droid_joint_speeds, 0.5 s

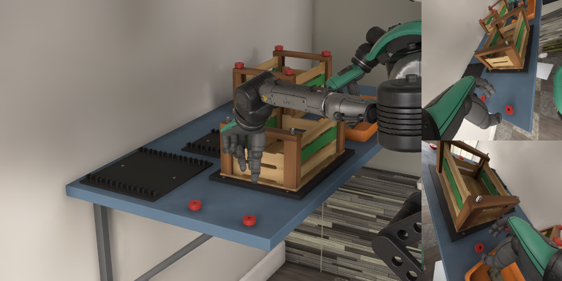R joints 80 93 -82 142 71 -46 18, 382 -213 76, -1 1 -100, 81 59 -1, 46, tips 15 16 124, 24 77 125, 6 77 125, -10 40 66, -21 39 59. L joints 86 112 -80 136 107 -49 -28, 356 306 121, 1 0 -100, -69 72 0, 46, tips 15 -16 125, 24 -77 126, 6 -77 125, -10 -40 66, -21 -39 59. Torso joints 194. Base. Camera -284 1435 667, 51 -79 -35, -84 -54 -3

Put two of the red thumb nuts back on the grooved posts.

[-0.12, -0.05, -0.10, 0.02, -0.46, 0.03, 0.45, 0.53, 0.000, 0.000, 0.000, 0.000, 0.000, 0.000, 0.000, 0.000, 0.000, 0.000, 0.000, 0.000, 0.000, 0.000, 0.000, -0.23, -0.11, -0.26, -0.08, -0.25, 0.39, -0.06, 0.53, 0.000, 0.000, 0.000, 0.000, 0.000, 0.000, 0.000, 0.000, 0.000, 0.000, 0.000, 0.000, 0.000, 0.000, 0.000, 0.000, 0.000, 0.000, 0.000]
